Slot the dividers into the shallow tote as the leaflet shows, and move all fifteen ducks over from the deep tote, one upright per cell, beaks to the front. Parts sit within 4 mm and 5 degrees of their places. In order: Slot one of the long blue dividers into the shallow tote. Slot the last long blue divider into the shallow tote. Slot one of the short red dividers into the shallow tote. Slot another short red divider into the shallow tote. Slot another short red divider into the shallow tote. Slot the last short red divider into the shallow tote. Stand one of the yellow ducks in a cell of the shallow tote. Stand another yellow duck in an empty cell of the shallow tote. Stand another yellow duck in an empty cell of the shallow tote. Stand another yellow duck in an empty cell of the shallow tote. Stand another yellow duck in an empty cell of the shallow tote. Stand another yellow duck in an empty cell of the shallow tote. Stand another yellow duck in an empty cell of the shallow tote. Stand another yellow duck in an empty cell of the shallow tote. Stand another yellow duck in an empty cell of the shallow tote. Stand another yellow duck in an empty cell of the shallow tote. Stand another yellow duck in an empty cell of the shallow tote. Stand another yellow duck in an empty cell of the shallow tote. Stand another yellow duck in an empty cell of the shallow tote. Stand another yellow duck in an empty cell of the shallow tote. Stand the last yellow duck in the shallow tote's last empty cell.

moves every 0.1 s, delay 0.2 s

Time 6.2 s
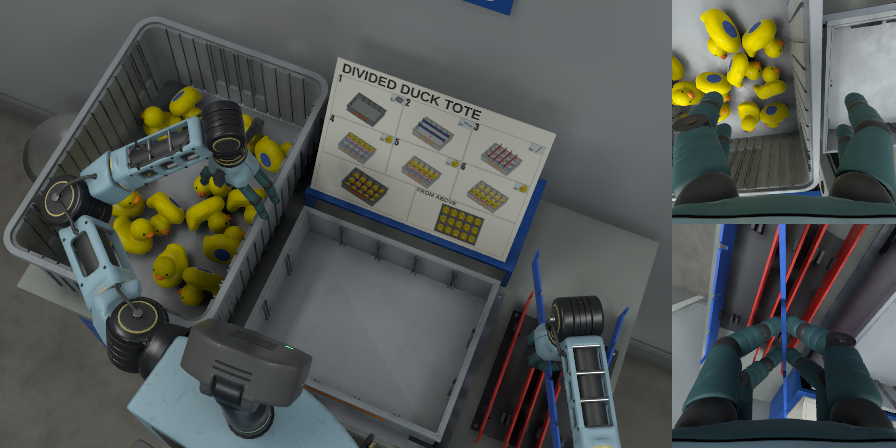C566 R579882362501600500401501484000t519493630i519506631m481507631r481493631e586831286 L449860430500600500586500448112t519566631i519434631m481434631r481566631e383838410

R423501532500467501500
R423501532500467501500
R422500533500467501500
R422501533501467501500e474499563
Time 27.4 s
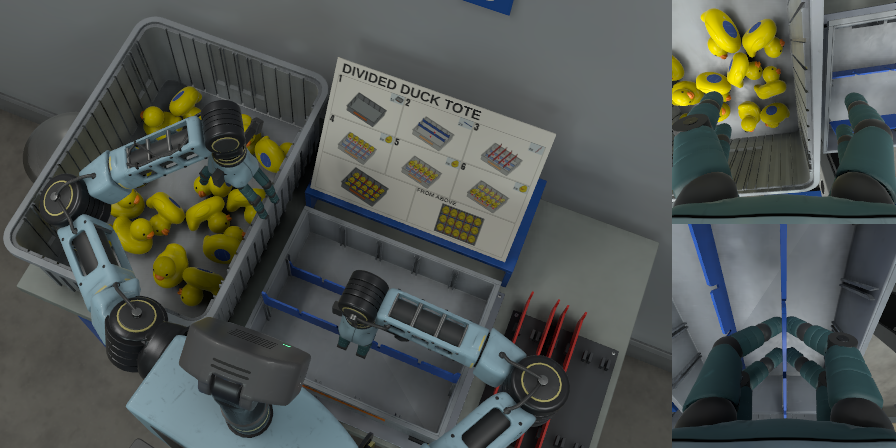C566 R505891369499600501461500408000t518494630i519507630m481507631r481494630e571838331 L449860430500600500586500448112t519566631i519434631m481434631r481566631e382837410

R501507499500500499500
R501505499
hold
hold
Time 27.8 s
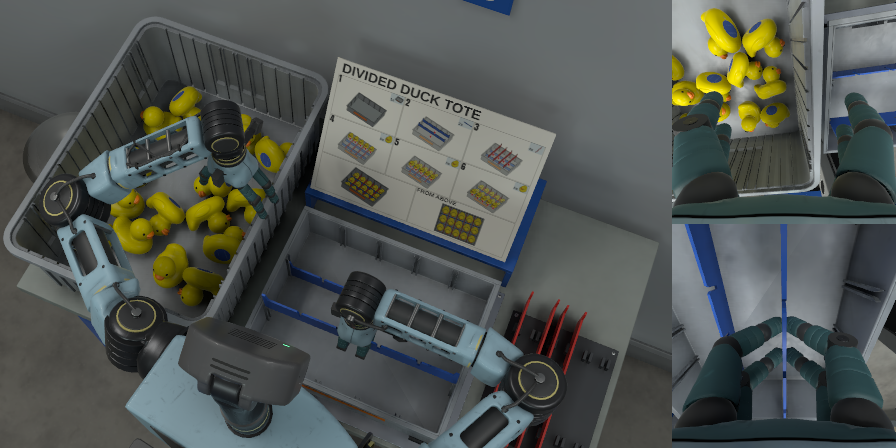C566 R504894369500600500461500408000t518494630i519507630m481507631r481494630e571839331 L449860430500600500586500448112t519566631i519434631m481434631r481566631e382837410

hold
R501507499
R501514499
R501523499
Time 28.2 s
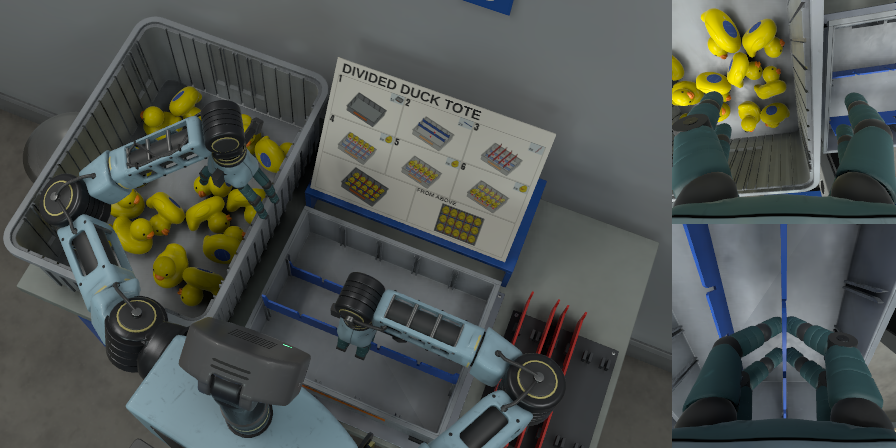C566 R504895369501600500461501408000t518494630i519507630m481507631r481494630e571839331 L449860430500600500586500448112t519566631i519434631m481434631r481566631e382837410

R501528499500500499500
R501529498
R501528498t500522487r500536470
R501524498
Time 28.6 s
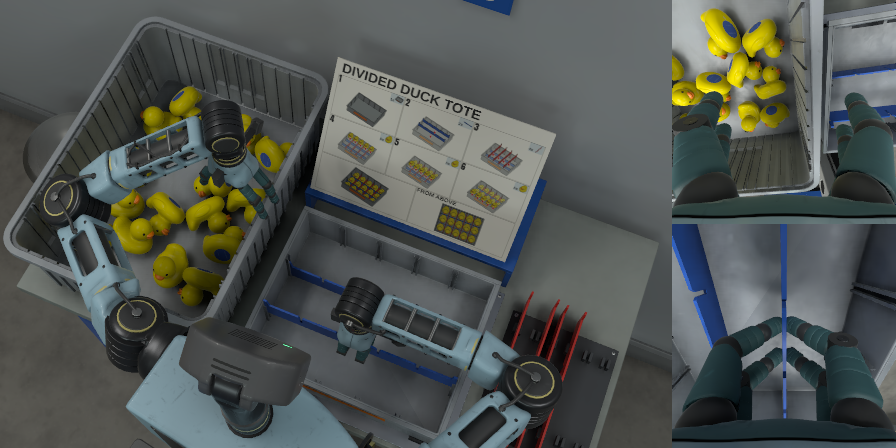C566 R504903370501600500461500408000t518494630i519507630m481507631r481494630e570843331 L449860430500600500586500448112t519566631i519434631m481434631r481566631e382837410

R502520498
R502514499
R502510499
hold
